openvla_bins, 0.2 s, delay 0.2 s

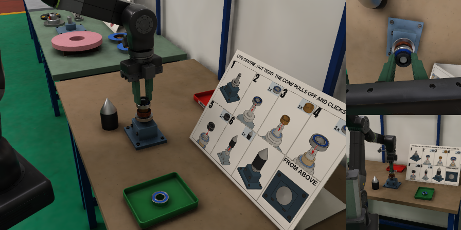R -87 -50 977, -1 86 51, 79 -31 53, 28. Base. Camera 595, 0 -86 -51

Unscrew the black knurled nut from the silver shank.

128 128 128 128 81 100 0 128 128 128
